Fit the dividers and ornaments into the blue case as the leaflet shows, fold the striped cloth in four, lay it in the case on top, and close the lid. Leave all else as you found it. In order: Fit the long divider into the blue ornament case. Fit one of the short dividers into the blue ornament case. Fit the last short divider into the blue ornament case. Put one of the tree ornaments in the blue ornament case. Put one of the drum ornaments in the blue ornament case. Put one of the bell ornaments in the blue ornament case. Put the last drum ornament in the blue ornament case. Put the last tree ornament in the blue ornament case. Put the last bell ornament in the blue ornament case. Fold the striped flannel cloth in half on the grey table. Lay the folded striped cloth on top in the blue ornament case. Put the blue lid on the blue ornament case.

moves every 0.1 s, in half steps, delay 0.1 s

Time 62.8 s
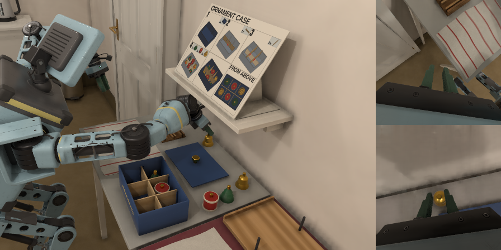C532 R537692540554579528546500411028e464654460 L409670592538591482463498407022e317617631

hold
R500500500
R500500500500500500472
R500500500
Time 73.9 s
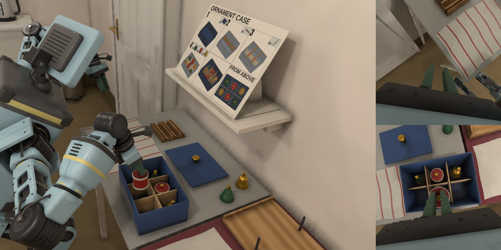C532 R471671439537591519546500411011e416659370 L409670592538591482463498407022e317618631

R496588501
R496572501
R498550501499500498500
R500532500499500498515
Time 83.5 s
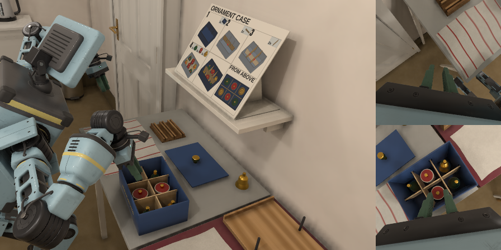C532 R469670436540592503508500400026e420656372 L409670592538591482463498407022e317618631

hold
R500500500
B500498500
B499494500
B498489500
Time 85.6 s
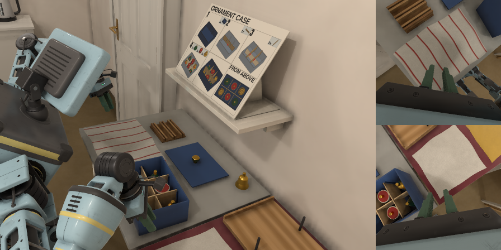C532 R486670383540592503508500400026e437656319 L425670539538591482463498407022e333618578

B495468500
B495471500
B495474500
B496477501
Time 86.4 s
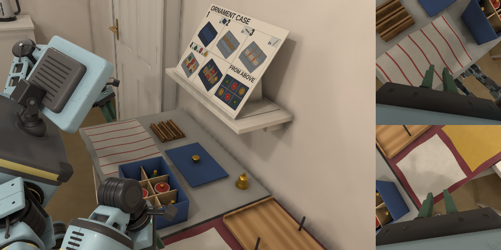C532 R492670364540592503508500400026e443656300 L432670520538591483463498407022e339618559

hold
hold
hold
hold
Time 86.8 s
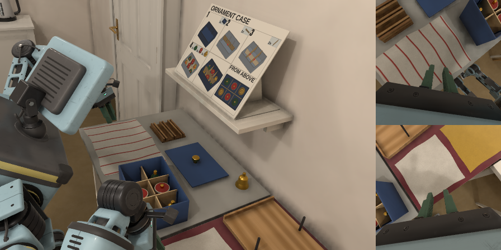C532 R492670363540592503508500400026e443656299 L432670519538591482463498407022e339618558

hold
hold
hold
R508502514500498500510
R520504532501496498500
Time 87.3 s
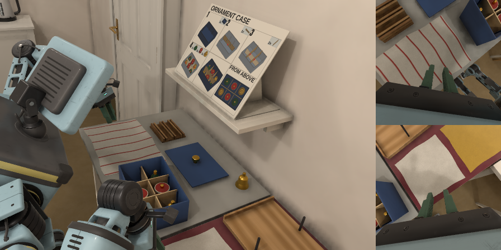C532 R492670363540592503508500400026e444656300 L432670519538591482463498407022e339618558

R537506562503494495500
R551508587504490493500
R563512604503488491500
R569512611503488489500
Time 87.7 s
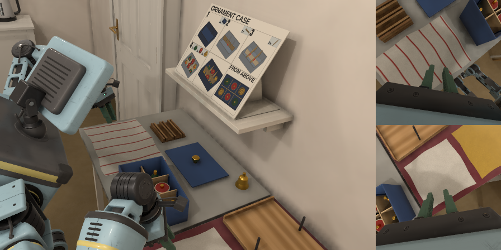C532 R500671375542590507513501401026e453654306 L432670519538591483463498407022e339618558

R569512613505486488500e576490573
R567512613505486488500e564488575
R569510613505486488500
R569512613505488488500
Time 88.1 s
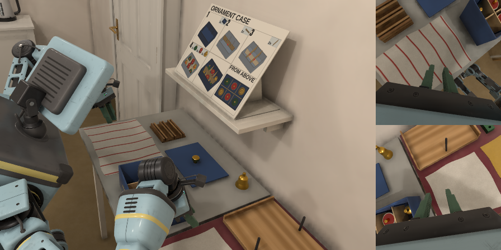C532 R516674403549586515524503403036e473651326 L432670519538591483463498407022e339618558

R569516613502488487500
R571516612502486487500
R571516612504486486500
R572520610504488486500
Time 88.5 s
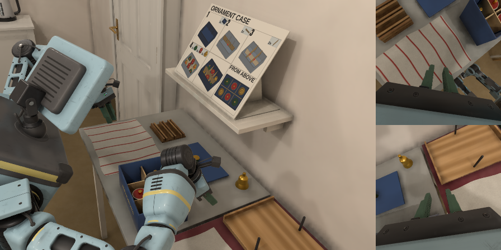C532 R532678427554582521534503406036e484653346 L432670519538591483463498407022e339618558

R572524608504488486500e526510593
R571524606504488486500e517508593
R567522599502490487500e511510593
R560520590502490487500
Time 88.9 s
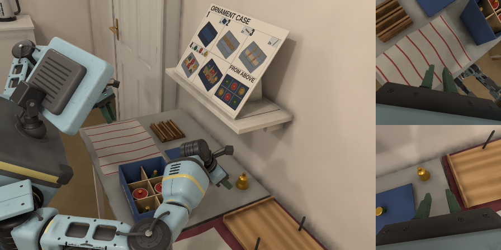C532 R547683451559576528542502409036e488655367 L432670519538591483463498407022e339617558

R545520566501492489500
R530508539
R515502514
R505500503501500498500
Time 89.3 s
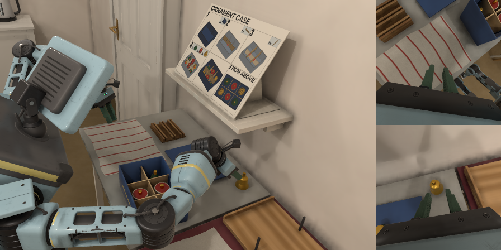C532 R556686464561572531546500411036e488657378 L432670519538591482463498407022e339618558

hold
R500500500
hold
hold
hold
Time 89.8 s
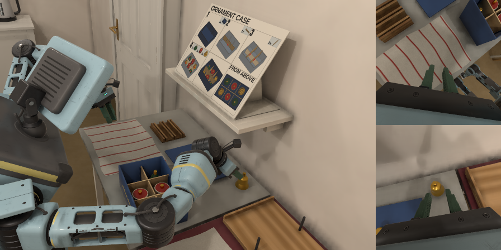C532 R556686464562572532546500411036e488657378 L432670519538591482463498407022e339618558

hold
R501500502
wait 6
R511502507497500505500
R522506518495498510492
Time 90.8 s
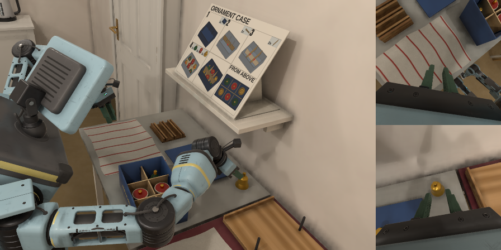C532 R556686464562572532546500411036e488657378 L432670519538591482463498407022e339618558

R531510526495498512500
R535514527493500512500
R534518523495500510500
R526522517497500505500
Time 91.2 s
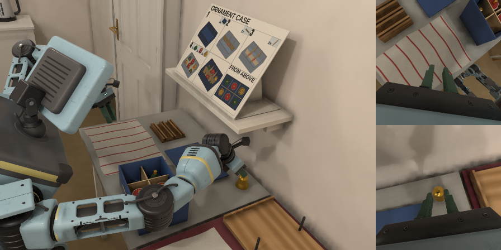C532 R562688469555578529546500411028e486656392 L432670519538591483463498407022e339618558

R517522509
R510512505
R502504501
hold
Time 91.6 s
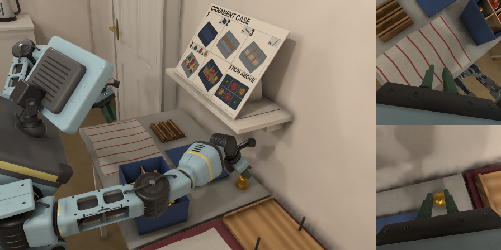C532 R567692472553580528546500411028e483656401 L432670519538591483463498407022e339618558

R499500498500500500472
R500500500
hold
R500502500
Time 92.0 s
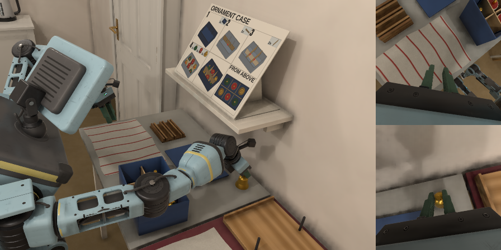C532 R567692471554579529546500411012e483656401 L432670519538591482463498407022e339618558

hold
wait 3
R500488500
R498474501
R487466500504500493500
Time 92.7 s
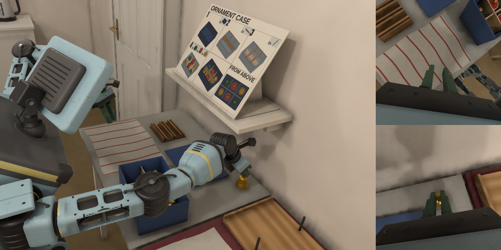C532 R567690471554580528546500411011e483656401 L432670519538591482463498407022e339618558

R475468499506500486500
R456472492508500485500
R435470492507500488500
R424468491505500490500
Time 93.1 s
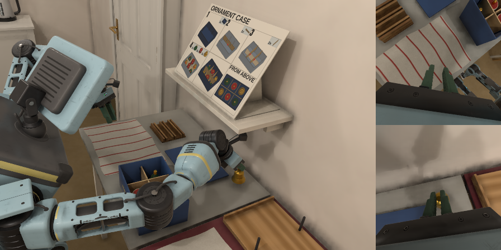C532 R559684470561573532546500411011e486655390 L432670519538591482463498407022e339618558

R407460490505500494500
R388452488
R377446487501500502500
R375448487499500504500
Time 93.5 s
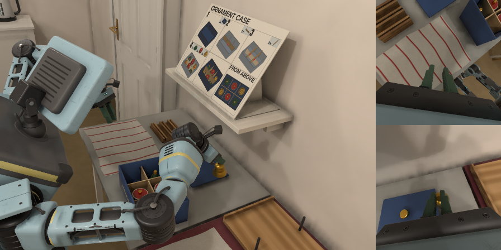C532 R533673468564570534546500411011e488650374 L432670519538591482463498407022e339618558

R375452487498500507500
R373456486496500507500
R368462485496500507500
R366472486496500507500
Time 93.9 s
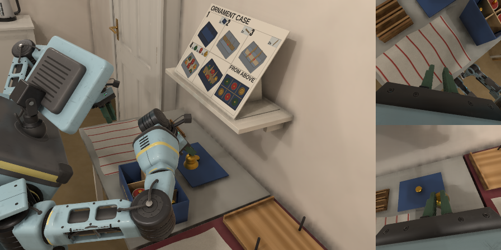C532 R506664464561573532547501411011e487643373 L432670519538591482463498407022e339618558

R366484484495500510500
R366496484495500510500e487454527
R370506485495500510500e484448530
R381514486495500510500e484458536
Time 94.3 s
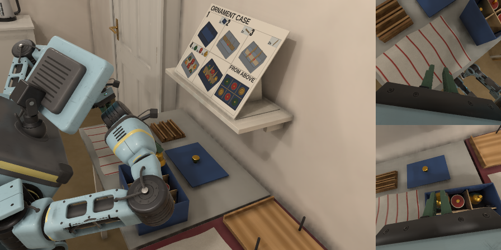C532 R480662461557576530546501411011e485637377 L432670519538591482463498407022e339618558

R414516490496500507500
R446512493497500505500e490480522
R472506498e494484508
Re497492503
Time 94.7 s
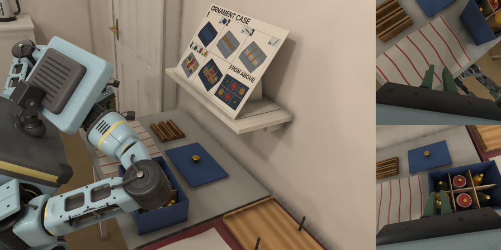C532 R464665458554579529546500411011e483630383 L432670519538591482463498407022e339618558

hold
hold
hold
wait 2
R500514494
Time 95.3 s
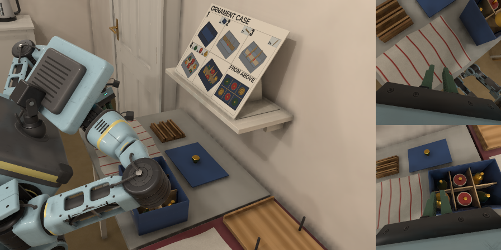C532 R464665458553580528546500411011e482629383 L432670519538591482463498407022e339618558

R499536490
R500568494
R501590498498502501500
R500590500
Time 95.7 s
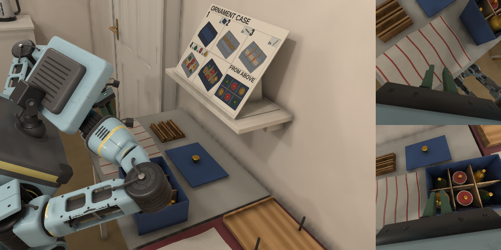C532 R464676457554580528546500411011e485637384 L432670519538591482463498407022e339618558

R500578500
R500556500
R499534498500498500515
R498514501
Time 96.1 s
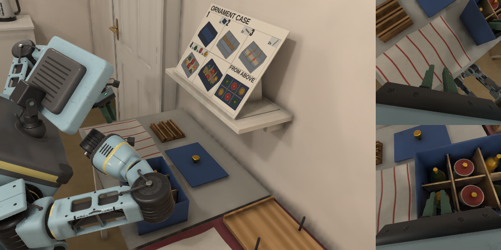C532 R464691457554580527546500411011e486644385 L432670519538591482463498407022e339618558

R500502500
hold
hold
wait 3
R500484500 L495502512502504501518
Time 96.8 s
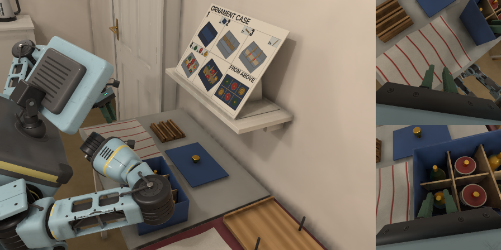C532 R464691457553580528546500411026e486644385 L432670519538591482463498407022e339618558

R500464500 L492506528506510505500
R499440502500502500500 L484510551511516507500
R499426502501504502514e489454497 L476514574516524510500
R497430511505510509500e489458499 L471518590519530513500
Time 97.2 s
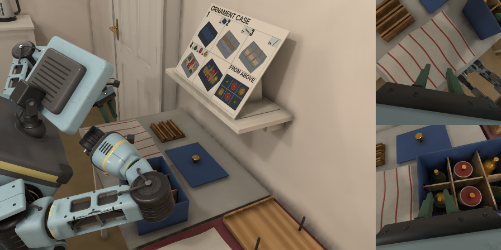C532 R464682457553580527545500411026e485637384 L429672527532593485454501411040e337622560

R496446520509520516500 L468520597519532515500
R495468533512534526500e487472525 L470520601517534516500
R494486543514546533500e484472532 L468520601515536516500
R493498548515554535500 L466520602516536518500
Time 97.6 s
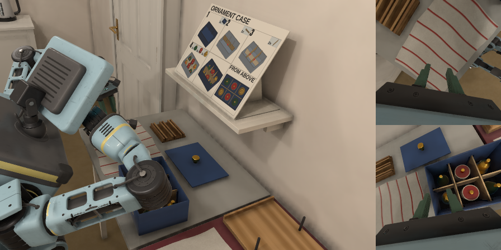C532 R463672463546586523526512404040e482631389 L422676548519598490433506426040e335627562

R492508548515556535500 L467520600516534518500
R492516548512556534500 L472518594513532517500
R492518548508558533500 L475514585511530516500
R491518547505560532500 L481510562508522512500
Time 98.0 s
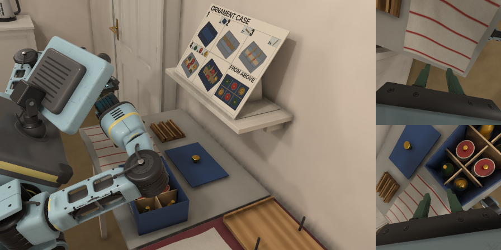C532 R461673472532593516485522404040e481633397 L416679567507600496418503443040e336629563

R491518547505560530500 L488506537506512507500
R491520547502560529500 L494502516503506503500
R492520548500560527500
R492518544497556524500
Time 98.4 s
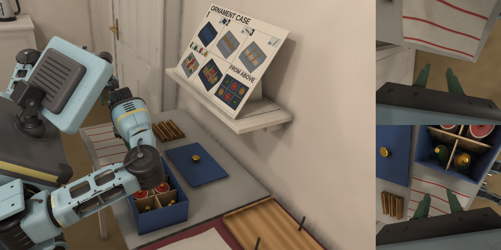C532 R459677483515599507439515422040e478637408 L413681576500600499411500454040e337629563

R493516540496550520500
R494512529496536514500 L500500500
R497508518496522507500
R498502507499510504500
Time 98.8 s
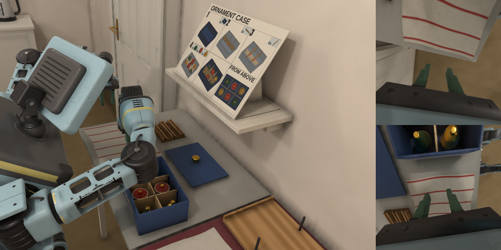C532 R458681492501600500413501451040e473641418 L414681576500600500411500454040e337629563

hold
R502500499
R502500499499500498500
R500500500
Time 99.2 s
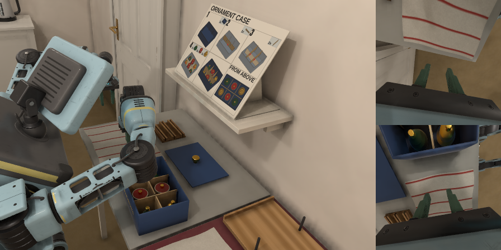C532 R457681492499600500412500453040e473641418 L414681576500600500411500454040e337629563

hold
hold
hold
R499514498 L504512493
R499532496500502500500 L512528484
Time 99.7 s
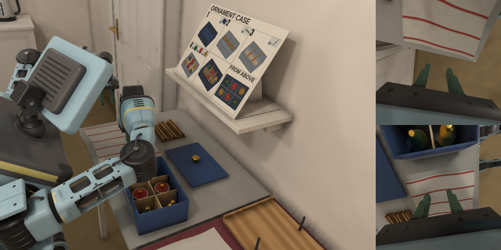C532 R457681492500600500412500453040e473641418 L414681576500600500411500454040e337629563

R500558494500504500500e512524490 L520550469501502502500
R500576492501504502500e515534487 L525566459502504499500
R500578492501504502500 L527570457502504499500
R498568492500504500500 L524564462500504500500
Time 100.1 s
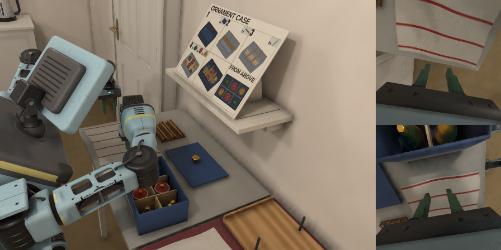C532 R457695490499600500410499456040e476648416 L418693569500600500411500455040e343630564

R500550494 L516548476
R499534498 L507534488
R500522500 L501524496
R498518501 L500520500
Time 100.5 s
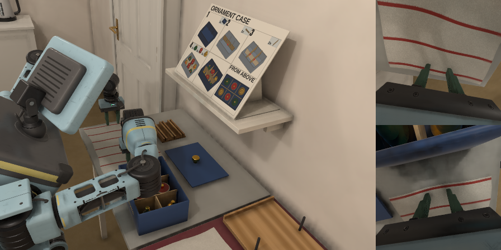C532 R457704490500600500410500457040e477652415 L421702564499600501410500456040e346630564

R500512500 L500512500
hold
hold
hold
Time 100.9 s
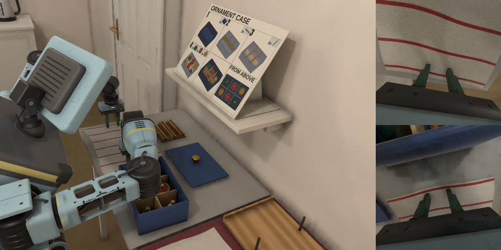C532 R457705490499600500410500457040e477653415 L421705564500600501410500456040e346631564

L500504500
hold
L500506500
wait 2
R500508500500500500490 L500506500498500501490
R501508498500500500490 L502506499498500501490
R501508498500500500490 L501506498500500500490
R503508497500500500490 L501506498500500500490
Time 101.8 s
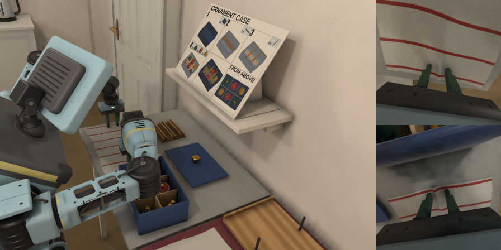C532 R457705489499600500410499457030e477653415 L421705564500600500410500456030e346631564

R503508495500500500490 L501506498498500501490
R503508497499500498490 L501506498498500501490
R503508497499500498490 L501506498500500500490
R503508497500500500494 L501506498500500500494
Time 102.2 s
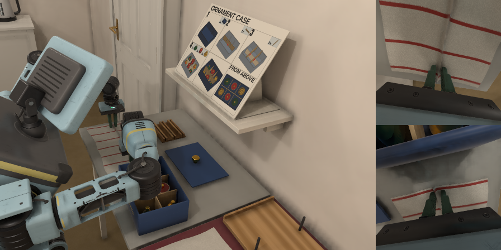C532 R457705489500600500410500457011e477653414 L421705564500600500410500456011e346631564

R503508497500500500495 L501506498498500501495
hold
hold
L500506500500500500500
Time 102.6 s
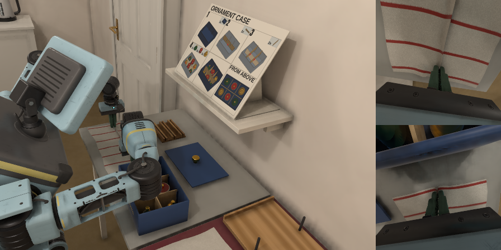C532 R457705489500600501410500457004e477653414 L421705563500600500410500456003e347631564

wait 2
R500490500 L501488502
R499470502 L499468504
R497444505 L500444506
R497424505 L499426504
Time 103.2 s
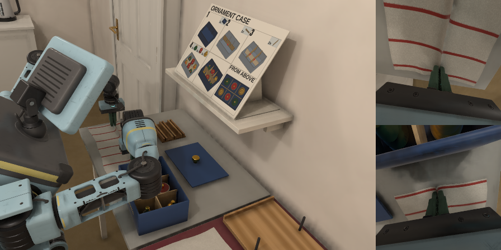C532 R457703489500600500410500457003e477652414 L422702564500600500410500456003e346630564

R497410505 L500412500
R497406503 L501406498
R496422501 L499420496e499480490
R493450498 L494446495
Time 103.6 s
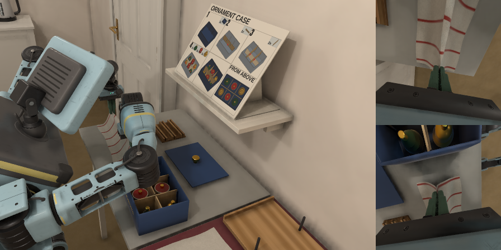C532 R457682490500600501410500457003e474640416 L421681564500600500410500456003e344624561

R479496492 L481492491
R464532486 L468530484
R454558480 L456556478
R449566476e510524493 L448566474
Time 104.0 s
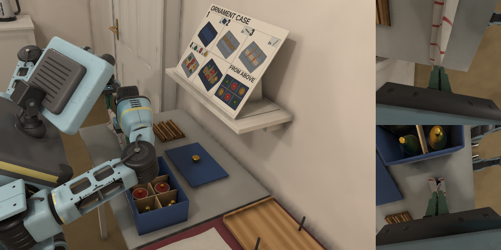C532 R451683488500600500410500457003e475642415 L416681561500600500410500456003e337628562

R444568473 L443566471
R441564472 L441564470
R439558470 L438558468
R439546472 L439548470
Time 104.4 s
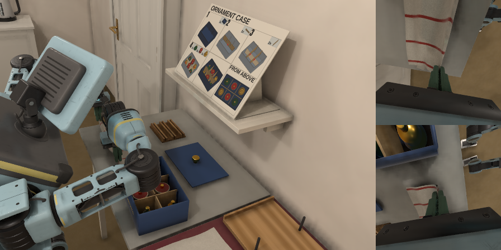C532 R440696482500600500410500457003e476647415 L405694556500600500410500456003e328638564

R448534478 L450534473
R464524484501500502527 L463524482500500500527
R483512491 L481512491
R495502497
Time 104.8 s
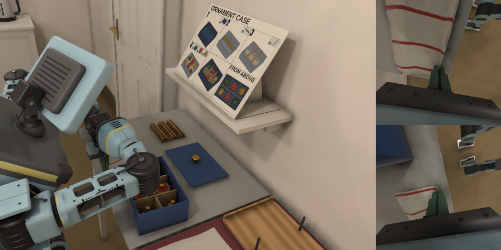C532 R429704477500600501410500457005e476651416 L394702550501600500410501456006e318655564

L500498500
hold
hold
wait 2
R500482500 L500486500
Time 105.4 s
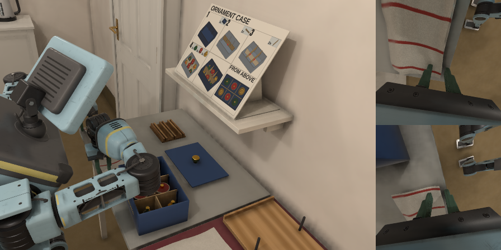C532 R429704477499600501410500457030e476651416 L393702550500600500410500456030e318656563

R499460498 L500470500
R502436493499498498500 L499446498500498500500
R509420483499496498500 L501428498500494500500
R524416455499488498500 L507416489499482498500
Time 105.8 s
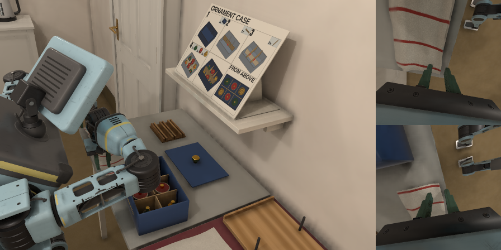C532 R429696476500600501410500457030e476647415 L393696550500600500410500456030e318654563

R539424428497480497500 L513414480498470494500
R550436408496474495500e526446407 L513422475498464492500
R554448400496470495500e524448393 L514436477496464493500
R554456400496470493500e522472393 L509454483496472495500
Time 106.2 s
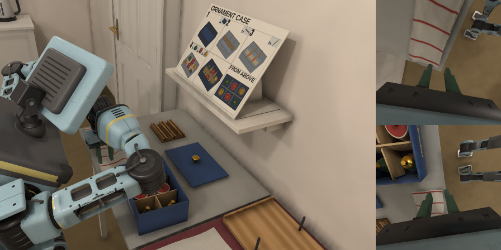C532 R436680462503600500417502445030e480637401 L395678546504600500421503439030e320643563

R551464405496474495500e518492401 L507472489497482497500
R540476430497482497500e508488421 L503490495498492499500
R525486457497488497500e497478449
R511494480e496484474
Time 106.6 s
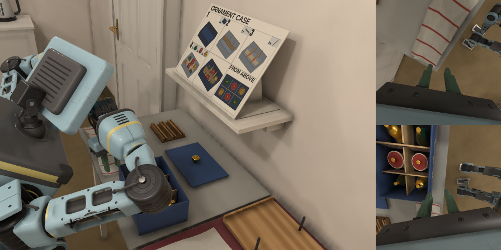C532 R447672443507600500428504430030e483632380 L397671543507600498431504428030e321638562

Re496492495 L501500502500500500500
hold
L500500500
hold
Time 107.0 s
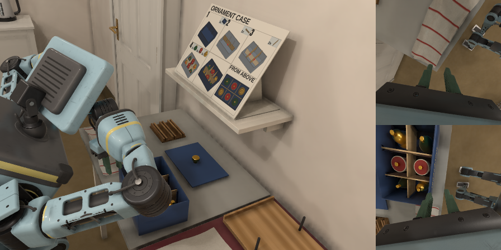C532 R448671441507600498430504428030e483630377 L397671544507600498431504428030e321638562

B499503500
B498508500
B496514500
B495519500
B494524500
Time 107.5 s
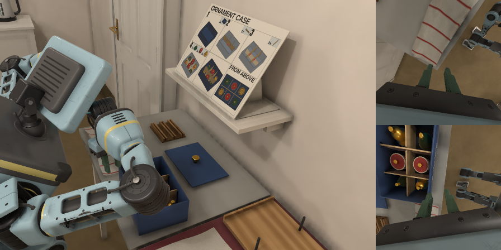C532 R445671444507600498430504429030e479630381 L394671547507600498431504428030e317638566

B493528500
B491531500
B490534499
B490535499
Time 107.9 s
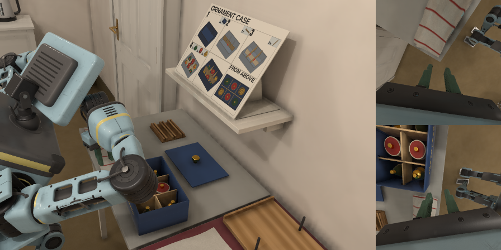C532 R436671454507600498430504429030e470630391 L385671556507600498431504428030e308638576

B491536500
B491535500
B491534500
B491532500
